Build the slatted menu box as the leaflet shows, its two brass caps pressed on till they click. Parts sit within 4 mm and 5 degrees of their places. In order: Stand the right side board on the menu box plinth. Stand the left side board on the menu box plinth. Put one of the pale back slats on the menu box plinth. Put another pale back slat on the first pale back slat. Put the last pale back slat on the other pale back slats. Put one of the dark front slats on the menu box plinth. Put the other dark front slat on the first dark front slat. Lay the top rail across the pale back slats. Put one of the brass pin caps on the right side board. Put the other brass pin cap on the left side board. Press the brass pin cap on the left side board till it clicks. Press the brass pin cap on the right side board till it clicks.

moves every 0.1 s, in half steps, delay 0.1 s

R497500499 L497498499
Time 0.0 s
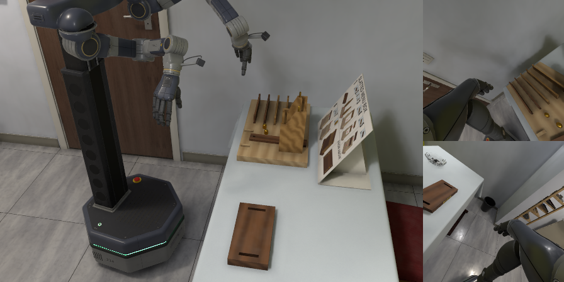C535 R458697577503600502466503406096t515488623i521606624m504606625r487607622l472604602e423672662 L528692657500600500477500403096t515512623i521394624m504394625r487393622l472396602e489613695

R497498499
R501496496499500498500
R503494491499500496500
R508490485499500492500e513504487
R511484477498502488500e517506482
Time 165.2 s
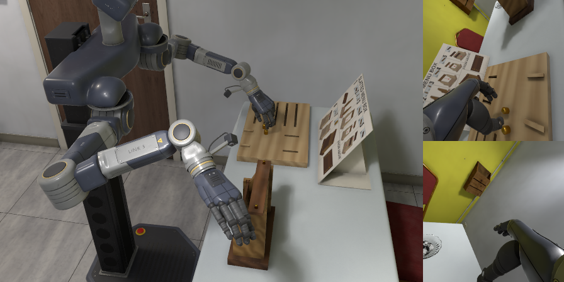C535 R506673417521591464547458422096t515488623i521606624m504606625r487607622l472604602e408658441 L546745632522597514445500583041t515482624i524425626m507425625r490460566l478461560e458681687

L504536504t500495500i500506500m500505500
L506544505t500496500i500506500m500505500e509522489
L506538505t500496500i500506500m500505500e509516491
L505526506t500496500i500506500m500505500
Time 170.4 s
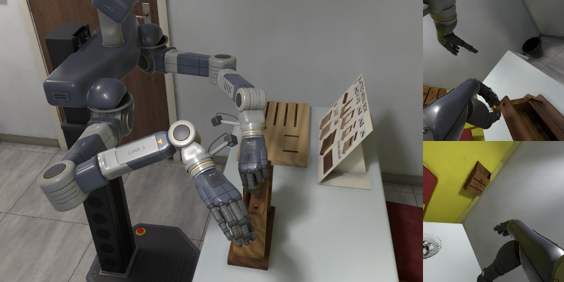C535 R506673417521591464547458422096t515488623i521606624m504606625r487607622l472604602e408659441 L522696471523597493527501596009t515467624i524445626m506441625r490458556l478458551e499656574

L501524488
L500514502
L500502504
hold
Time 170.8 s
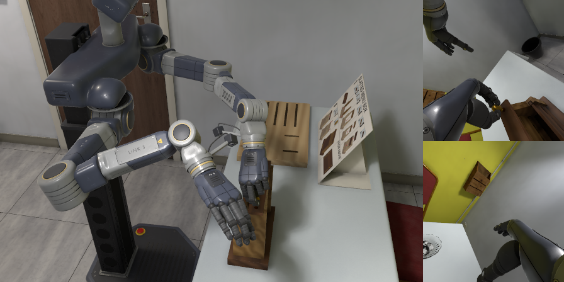C535 R506673417521591464547458422096t515488623i521606624m504606625r487607622l472604602e408658441 L522700469523597492528501596009t515467624i524445626m506441625r490458556l478458551e498658571

hold
hold
hold
L499498506
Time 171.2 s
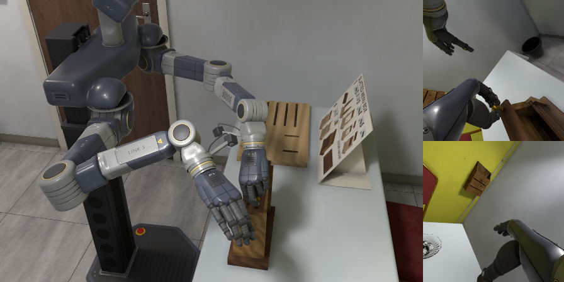C535 R506673417521591464547458422096t515488623i521606624m504606625r487607622l472604602e408658441 L522700469524597492528501596009t515467624i524445626m506441625r490458556l478458551e498658571

hold
hold
L496498504
hold
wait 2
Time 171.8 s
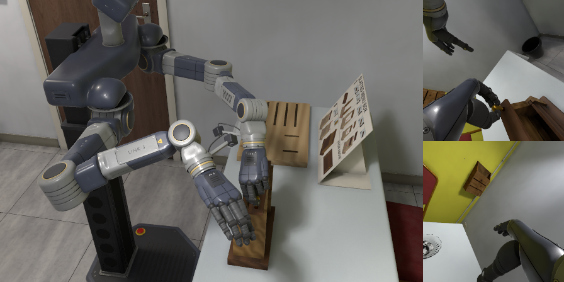C535 R506673417521591464547458422096t515488623i521606624m504606625r487607622l472604602e408658441 L522700470524597492528501596009t515467624i524445626m506441625r490458556l478458551e498658572

L498500504496500502500
L498504504494500505500
L499506506492500505500
L499504506492500503500
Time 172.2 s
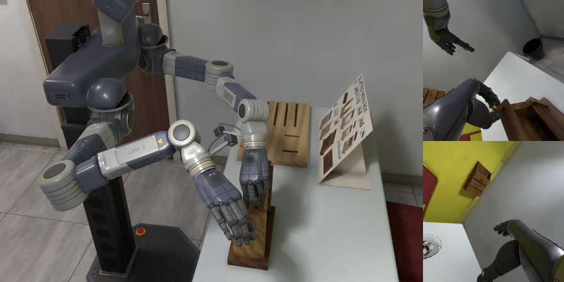C535 R506673417521591464547458422096t515488623i521606624m504606625r487607622l472604602e408658441 L522701470521597489528505596009t515467624i524445626m506441625r490458556l478458551e500660574

L498500504494500503500
L496502502
L496504504
L498506504
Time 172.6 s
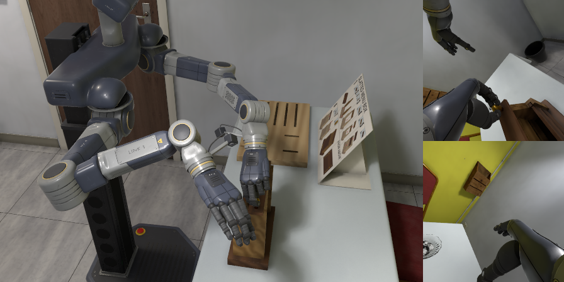C535 R506673417521591464547458422096t515488623i521606624m504606625r487607622l472604602e408658441 L522702470520597486528508596009t515467624i524445626m506441625r490458556l478458551e501661575

L498506504
hold
hold
L498498502
hold
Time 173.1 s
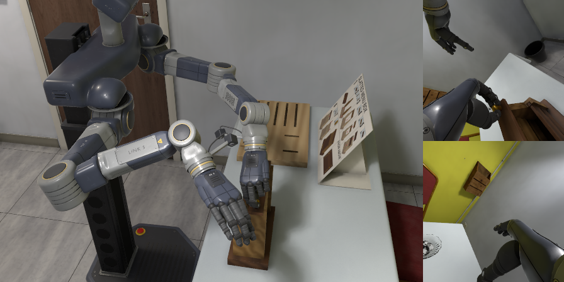C535 R506673417521591464547458422096t515488623i521606624m504606625r487607622l472604602e408658441 L522703470520597486528508596009t515467624i524445626m506441625r490458556l478458551e501662576

hold
L498500502
L498504502
L498506502
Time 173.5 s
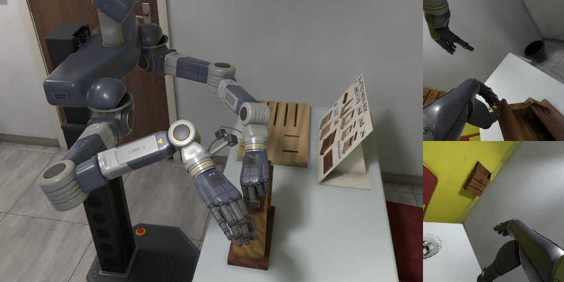C535 R506673417521591464547458422096t515488623i521606624m504606625r487607622l472604602e408658441 L522703470520597486528508596009t515467624i524445626m506441625r490458556l478458551e501662575

L498504502
hold
L496500502
hold
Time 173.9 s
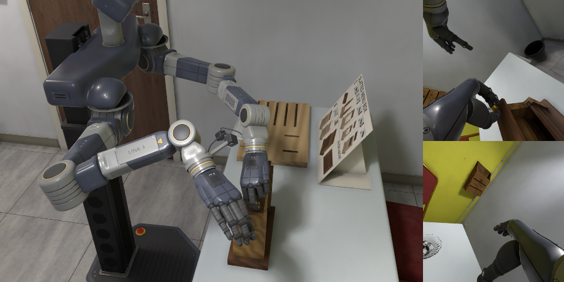C535 R506673417521591464547458422096t515488623i521606624m504606625r487607622l472604602e408658441 L522704470520597486528508596009t515467624i524445626m506441625r490458556l478458551e501662575

hold
hold
Lt501492498i499505498m500505498
Lt501500500i500500501m500501500
Lt500501500i500498500m500498500
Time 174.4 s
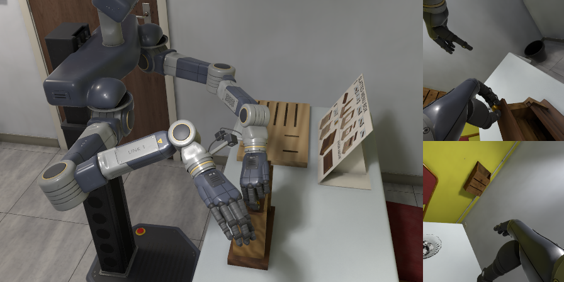C535 R506673417521591464547458422096t515488623i521606624m504606625r487607622l472604602e408658441 L522704470520597486528508596009t515468624i524445626m506441625r490458556l478458551e501662575

Lt500502500i500497500m500497500
Lt500503499i500496499m500496499
Lt500507500i500488500m500492500r500501502l500501501
Lt500515500i500481500m500486500r501503503l501503503
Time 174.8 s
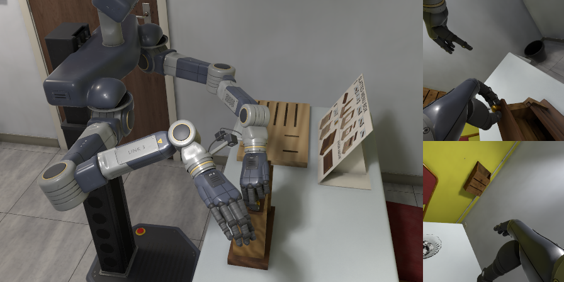C535 R506673417521591464547458422096t515488623i521606624m504606625r487607622l472604602e408658441 L522704470520597486528508596017t515471624i524441625m506437625r490458556l478458551e501662575

Lt500511501r500501506l501502505
Lt500506500r500501504l501501503
Lr500500503l500500502
Lr500500502l500500502
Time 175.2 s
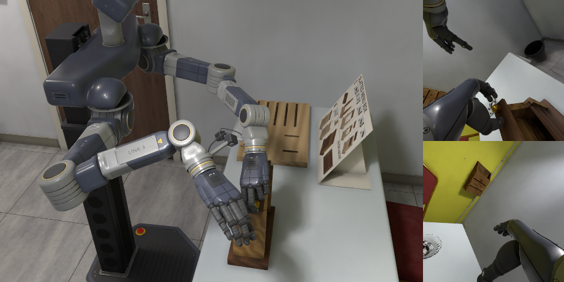C535 R506673417521591464547458422096t515488623i521606624m504606625r487607622l472604602e408658441 L522704470520597486528508596043t515482624i524423626m506424625r490460562l478461556e501662575

Lr500500502
Lr500500502
Lr500500502l501500502
Lr500500502
Lr500500502
Ll500500501
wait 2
L496488504
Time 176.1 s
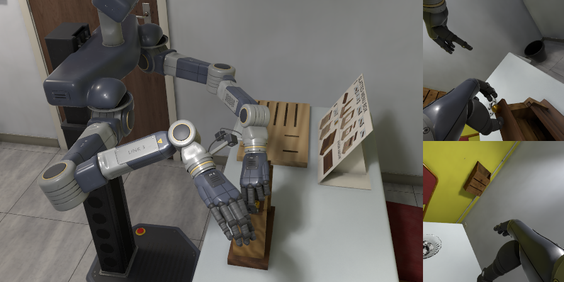C535 R506673417521591464547458422096t515488623i521606624m504606625r487607622l472604602e408658441 L522704470520597486528508596044t515483624i524423626m506424625r490460566l479461559e501662575

L493474507500500498500
L491454513500500496500
L496440522499500494500
L510440541496502482500e526466546
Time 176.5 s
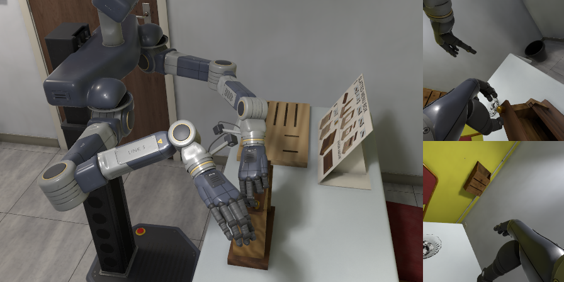C535 R506673417521591464547458422096t515488623i521606624m504606625r487607622l472604602e408658441 L521695472523596486528507596044t515483624i524423626m506424625r490460566l479461559e503658578

L527450562495504470500
L539464575497504466500
L541474581497504464500
L544482587497504464500e526488592
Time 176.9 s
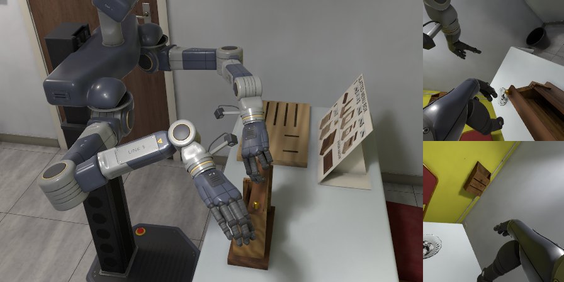C535 R506673417521591464547458422096t515488623i521606624m504606625r487607622l472604602e408658441 L530686486545587482532503595044t515483624i524423626m506424625r490460566l479461559e510653596

L544488593497506464500e520490597
L543492597497506466500e513494601
L541496599497506470500e505498602
L539498601498506472500
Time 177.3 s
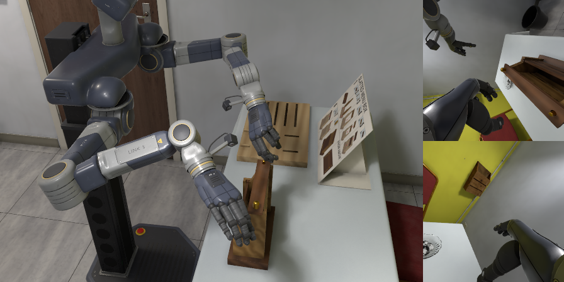C535 R506673417521591464547458422096t515488623i521606624m504606625r487607622l472604602e408658441 L541684507565572477536497593044t515483624i524423626m506424625r490460566l479461559e514651619

L537502601500504474500
L535506603500504476500e483514600
L531508604500506480500
L527512604501506484500
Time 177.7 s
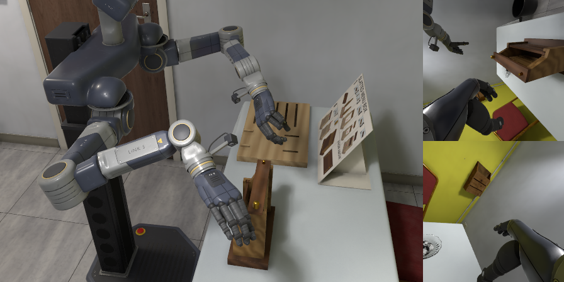C535 R506673417521591464547458422096t515488623i521606624m504606625r487607622l472604602e408658441 L550685529576559474539491592044t515483624i524423626m506424625r490460566l479461559e510655642

L523514606501504488500e462528590
L521514607501504490500e455524586
L517516607501504492500e449532581
L513518605502506496500e444538575
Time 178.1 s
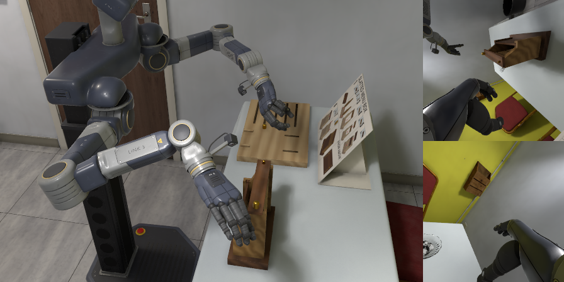C535 R506673417521591464547458422096t515488623i521606624m504606625r487607622l472604602e407658441 L555688552580553471541487590044t515483624i524423626m506424625r490460566l479461559e500661661

L511520605504506500500
L507522606506504501500
L505524606505504506500e442540547
L501528604505504508500e445532539
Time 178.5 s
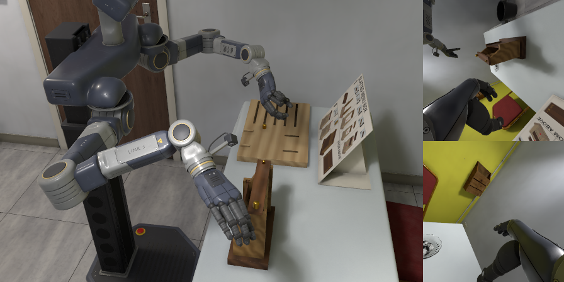C535 R506673417521591464547458422096t515488623i521606624m504606625r487607622l472604602e408658441 L557693575578554469545485588044t515483624i524423626m506424625r490460566l479461559e487671674

L497530605507504511500e449528533
L493530605507504515500e456518526
L491532601508504517500e462512521
L489536599510504519500e466506519
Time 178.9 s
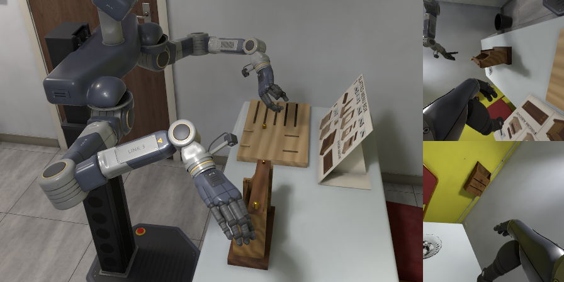C535 R506673417521591464547458422096t515488623i521606624m504606625r487607622l472604602e408658441 L556700597571563470549486586044t515483624i524423626m506424625r490460566l479461559e476676681

L487538600510504521500e473500514
L484542598510502525500e481492512
L482546594510502527500e491492507
L480548590511502529500e496490504
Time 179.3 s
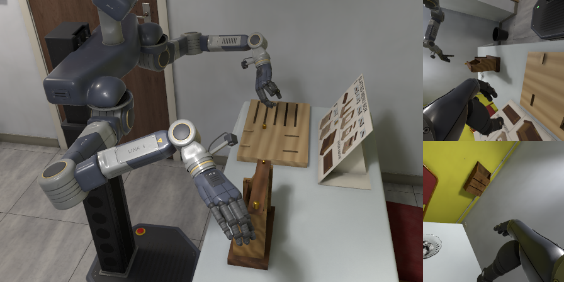C535 R506673417521591464547458422096t515488623i521606624m504606625r487607622l472604602e408658441 L552710619558577473554489584044t515483624i524423626m506424625r490460566l479461559e471676684

L480552588511502529500e502488502
L479558584513502531500
L479562578513504533500
L480572570513504531500
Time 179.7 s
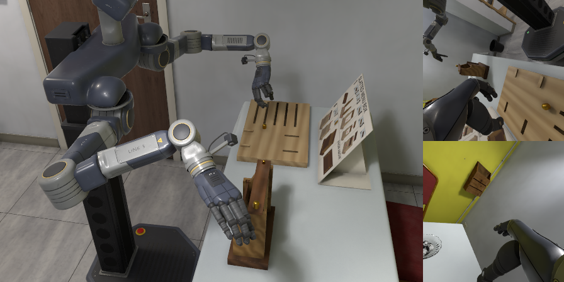C535 R506673418521591464547458422096t515488623i521606624m504606625r487607622l472604602e408658441 L547723637538590478558495582044t515483624i524423626m506424625r490460566l479461559e472674684

L485580560511502529500e530506481
L492578541508500523500
L498570522507500515500
L501552508505500508500
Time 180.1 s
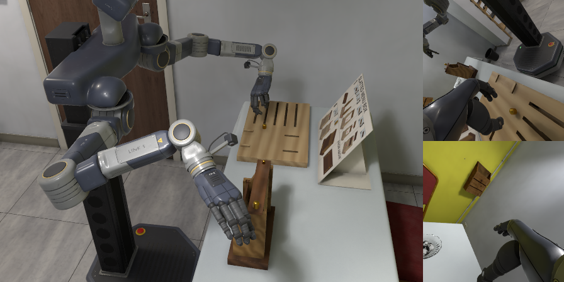C535 R506673418521591464547458422096t515488623i521606624m504606625r487607622l472604602e408658441 L545740647522596483559501581044t515483624i524423626m506424625r490460566l479461559e479678679

L500532500
L500514498502500500500
hold
hold
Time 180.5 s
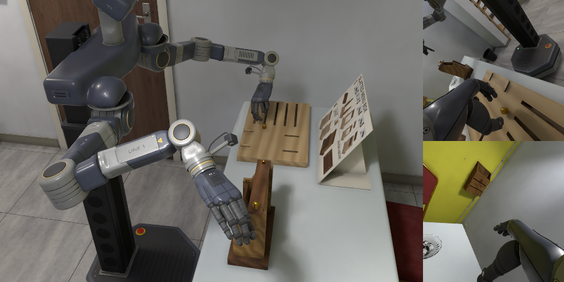C535 R506673418521591464547458422096t515488623i521606624m504606625r487607622l472604602e408658441 L545745647520597485559500581044t515483624i524423626m506424625r490460566l479461559e480680677

hold
hold
hold
L500498498
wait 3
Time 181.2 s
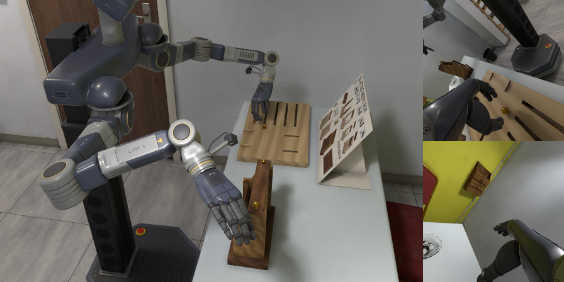C535 R506673418521591464547458422096t515488623i521606624m504606625r487607622l472604602e408658441 L546745647520597485559500581044t515483624i524423626m506424625r490460566l479461559e480680677

L500508498t500495500i500506500m500505500
L502520496
L505534492i500506500m500505500
L509544491t500496500i500506500m500505500e520512480
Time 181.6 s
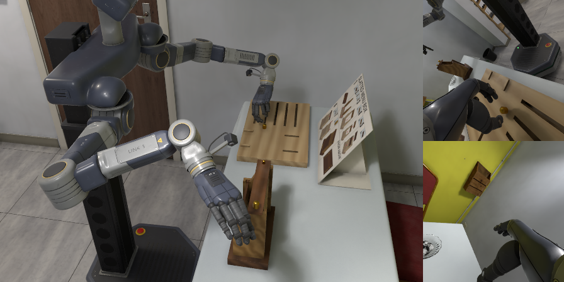C535 R506673418521591464547458422096t515488623i521606624m504606625r487607622l472604602e408658441 L547749646520597485559500581034t515478624i524429626m506429625r490460566l479461559e482682676

L507538493i500506500m500505500
L504524498t500496500i500506500m500505500
L500512500t500496500i500506500m500505500
Lt500496500i500506500m500505500
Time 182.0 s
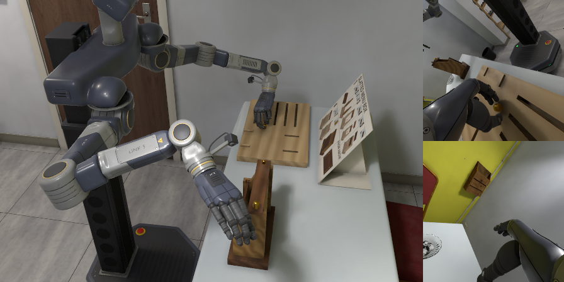C535 R506673418521591464547458422096t515488623i521606624m504606625r487607622l472604602e408658441 L548755645520597485559500581023t515474624i524437626m506435625r490460566l479461559e484684673

Lt500496500i500507500m500505500
Lt500496500i500507500m500505500
Lt500495500i500507499m500505500
Lt500498500i499503499m500505500
